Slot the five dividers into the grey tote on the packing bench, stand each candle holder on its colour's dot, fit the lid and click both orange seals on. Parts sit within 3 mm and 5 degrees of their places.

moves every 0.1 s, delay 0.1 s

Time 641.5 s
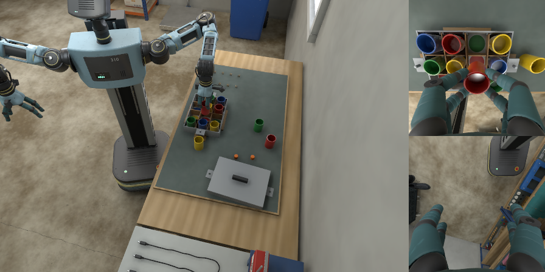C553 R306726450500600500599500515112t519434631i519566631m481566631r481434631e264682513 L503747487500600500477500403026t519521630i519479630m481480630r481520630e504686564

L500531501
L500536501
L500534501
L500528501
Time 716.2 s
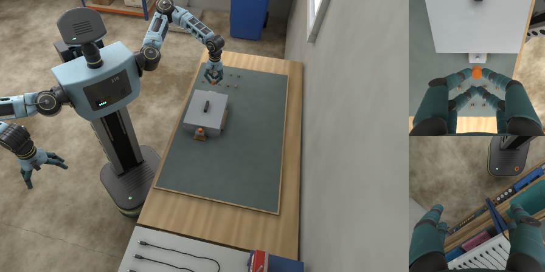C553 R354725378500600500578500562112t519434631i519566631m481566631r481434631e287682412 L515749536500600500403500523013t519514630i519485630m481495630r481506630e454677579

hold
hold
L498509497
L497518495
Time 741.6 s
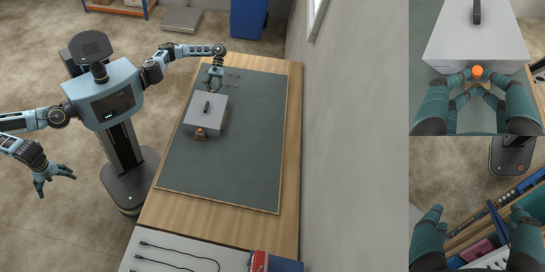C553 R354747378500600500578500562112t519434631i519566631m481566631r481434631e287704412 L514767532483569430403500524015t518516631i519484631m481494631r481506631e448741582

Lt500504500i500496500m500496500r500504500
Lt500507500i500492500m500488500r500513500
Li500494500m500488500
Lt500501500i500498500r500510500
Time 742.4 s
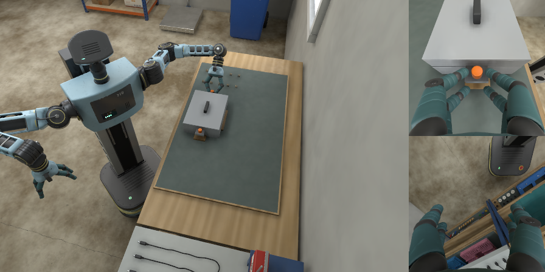C553 R354747378500600500578500562112t519434631i519566631m481566631r481434631e287704412 L514767532484573433403500524027t518521631i519478631m481480631r481520631e449740582

L499490499520500495500
L499489499521500495500
L499489499521500495500
L500489499521500495500e511484500
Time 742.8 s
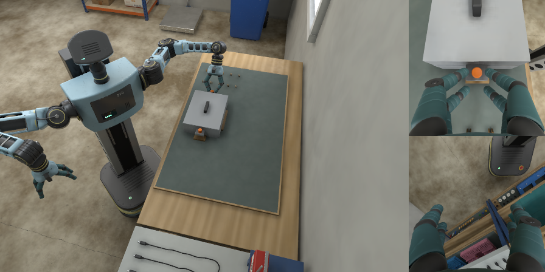C553 R354747378500600500578500562112t519434631i519566631m481566631r481434631e287704412 L514764533489588454403500524027t518521631i519479631m481479631r481521631e450733583

L500489498521500495500e513486499
L500490498521500495500
L499490498521500495500
L499491498521500495500
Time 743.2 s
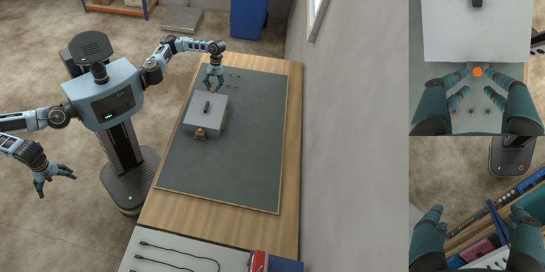C553 R354747378500600500578500562112t519434631i519566631m481566631r481434631e287704412 L514760533495597478403500524027t518521631i519479631m481479631r481521631e454728583

L499493497521500495500e515477497
Re500497501 L499495498517500496500e511477497
L499498499510500498500
hold
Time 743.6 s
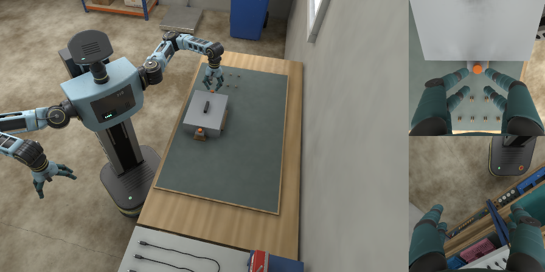C553 R354748378500600500578500562112t519434631i519566631m481566631r481434631e287704412 L514758532500600498403500524027t518521631i519479631m481479631r481521631e458722582

hold
hold
Lt500494500i500506500m500504500r500495500
L500501500e498492500
Lt500494500i500506500m500504500e498491500
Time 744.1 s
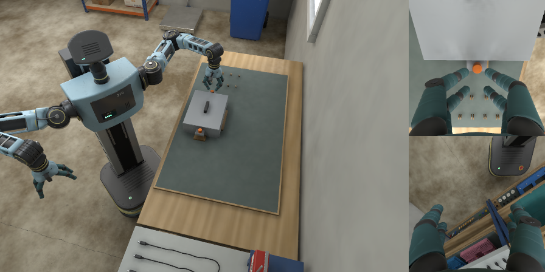C553 R354747378500600500578500562112t519434631i519566631m481566631r481434631e287704412 L514759532500600500403500524021t518518631i519481631m481481631r481519631e458720582

L499502501t500494500i500506500m500504500r500495500
Lt500494500i500506500m500504500r500495500e498495500
L499503501t500494500i500506500m500504500
L500508500t500494500i500506500m500504500r500495500
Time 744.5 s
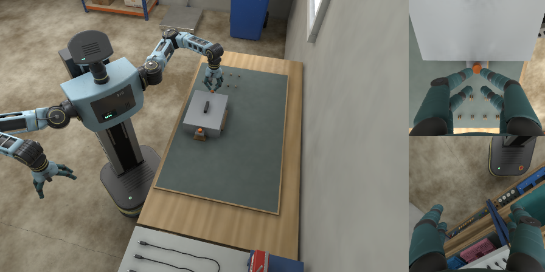C553 R354747378500600500578500562112t519434631i519566631m481566631r481434631e287704412 L514759532500600500403500524009t518512631i519487631m481485631r481514631e457719582

L500514500t500494500i500506500m500504500r500495500
L500516500i500506499m500504500r500495500
L501519500t501500500i500506499m500504500r500495500
L502519500m500504500r500496500
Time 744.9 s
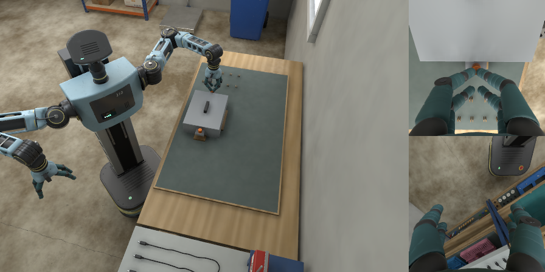C553 R353748378500600500578500562112t519434631i519566631m481566631r481434631e287703412 L513760532501600499403501524000t518507632i519490632m481489631r481509631e457718582

Lt500501500m500504500r500497500
L502518500m500505500
Lt500488494i500520490m500519490r500481489
Lt501476485i500536474m500535473r500464472
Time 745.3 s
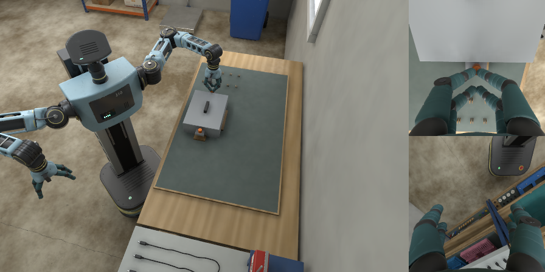C553 R353748378500600500578500562112t519434631i519566631m481566631r481434631e287703412 L513761532501600497403502524001t518508630i519491631m481492631r481506632e456718583

L502516500t501469478i500544462m500541461r500458460
L502511500t501472482i500541468m500537468r500462466
L502505500t500474484i500539471m500534471r500464470
L502499499t500482490i500530481m500525481r500473480
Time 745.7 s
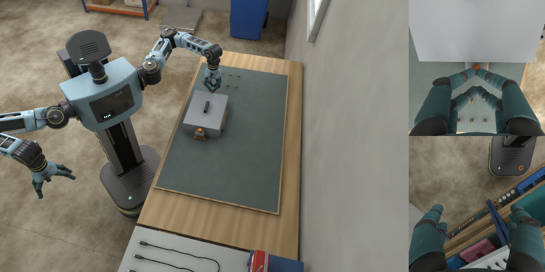C553 R353748378500600500578500562112t519434631i519566631m481566631r481434631e287703412 L513761532501600497403502524000t518507630i519490630m481495630r481504630e456718583

L501495499t500499498i500508495m500504495r500496495
L501495499t500512501i500491500m500487500r500514500
L500497500t500514501i500487501m500485501r500516501
L499504500501500500500m500487502r500514502
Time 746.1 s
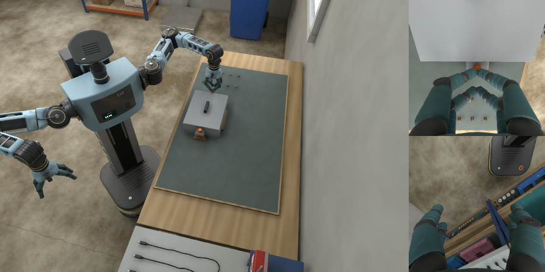C553 R354747378500600500578500562112t519434631i519566631m481566631r481434631e287704412 L514760532500600499403500524000t518509629i519493628m481492629r481507629e457718582

L499511500t500505501i500492502
L500512500m500497501
L500510501
hold
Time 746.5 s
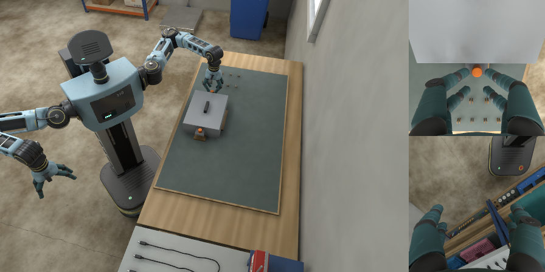C553 R354747378500600500578500562112t519434631i519566631m481566631r481434631e287703412 L514763532500600500403500524026t518521631i519479631m481480631r481520631e457717582

Li500501500
hold
Lt500495500i500506500m500505500r500495500
hold
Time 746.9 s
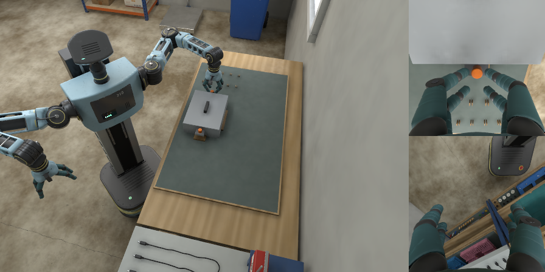C553 R354747378500600500578500562112t519434631i519566631m481566631r481434631e287703412 L514764532500600500403500524024t518520631i519480631m481480631r481520631e457717582

Lt500495500i500506500m500505500
Lt500495500i500506500m500505500r500495500
Lt501500500i500501500m500505500r500495500
Lm500505500r500495500
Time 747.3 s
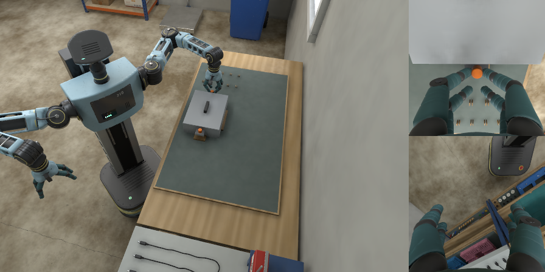C553 R354747378500600500578500562112t519434631i519566631m481566631r481434631e287703412 L514764532500600500403500524016t518516632i519484632m481486631r481514631e457717582

L500501500t500500499i500501499m500505500r500495500
Lm500505500r500495500
Lm500505500r500495500
Lm500505500r500495500
